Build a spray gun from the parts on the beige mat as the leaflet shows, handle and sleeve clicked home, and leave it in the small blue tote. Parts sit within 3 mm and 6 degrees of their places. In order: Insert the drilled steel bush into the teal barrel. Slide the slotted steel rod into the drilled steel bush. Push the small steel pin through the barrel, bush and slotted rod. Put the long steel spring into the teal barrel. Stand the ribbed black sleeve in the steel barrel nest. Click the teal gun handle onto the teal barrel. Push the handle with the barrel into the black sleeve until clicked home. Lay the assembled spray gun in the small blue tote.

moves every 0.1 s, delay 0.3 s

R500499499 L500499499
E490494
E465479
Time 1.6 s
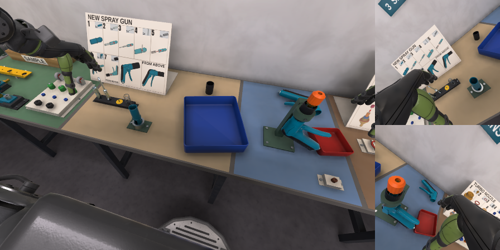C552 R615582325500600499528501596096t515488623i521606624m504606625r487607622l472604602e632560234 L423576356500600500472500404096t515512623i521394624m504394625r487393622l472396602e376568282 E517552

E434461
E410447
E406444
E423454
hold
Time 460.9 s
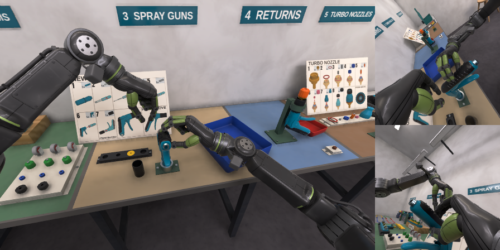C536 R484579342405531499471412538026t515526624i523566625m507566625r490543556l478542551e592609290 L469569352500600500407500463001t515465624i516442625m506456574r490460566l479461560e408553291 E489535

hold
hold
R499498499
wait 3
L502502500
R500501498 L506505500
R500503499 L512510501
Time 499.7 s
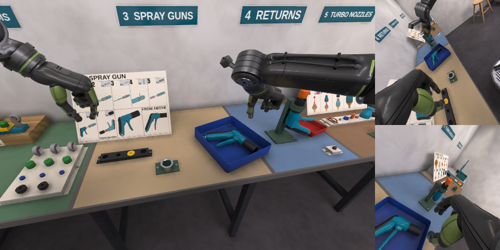C536 R559573369508598519586483548047t515516624i523578625m507578625r490540566l479539559e595525302 L432560340500600501407500463007t515469625i515438626m506456574r490460566l479461559e389553277 E489535

hold
hold
hold
hold
hold
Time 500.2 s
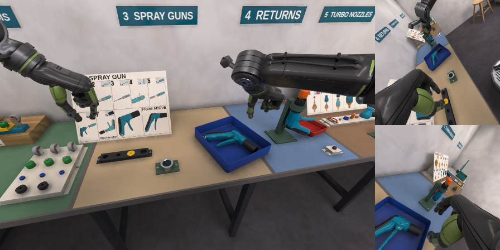C536 R559574369508598519586483548047t515516624i523578625m507578625r490540566l479539559e595525302 L432560340500600501407500463007t515469625i515438626m506456574r490460566l479461559e389553277 E489535

done
